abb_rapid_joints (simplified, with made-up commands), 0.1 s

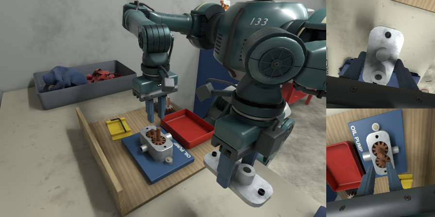R joints 98 10 -96 87 -81 86 -14, 444 21 146, -1 -1 -100, 100 1 -1, 24. L joints 93 61 -86 110 -87 96 -40, 429 279 164, 0 1 -100, -100 -1 0, 58. Torso joints 355. Base. Camera 667 398 432, -47 -72 -51, -84 54 1
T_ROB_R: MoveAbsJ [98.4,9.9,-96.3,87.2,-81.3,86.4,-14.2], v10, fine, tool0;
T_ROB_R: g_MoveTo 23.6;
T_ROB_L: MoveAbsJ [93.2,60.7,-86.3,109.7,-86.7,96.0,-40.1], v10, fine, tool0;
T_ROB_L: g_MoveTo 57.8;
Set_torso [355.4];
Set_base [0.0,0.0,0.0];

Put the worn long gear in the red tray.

T_ROB_R: MoveAbsJ [97.4,7.0,-96.6,84.9,-82.1,85.4,-13.5], v200, fine, tool0;
T_ROB_L: MoveAbsJ [93.4,60.6,-86.3,109.8,-86.6,96.0,-39.9], v10, fine, tool0;
T_ROB_L: g_MoveTo 47.9;
Set_base [-0.2,0.1,0.0];
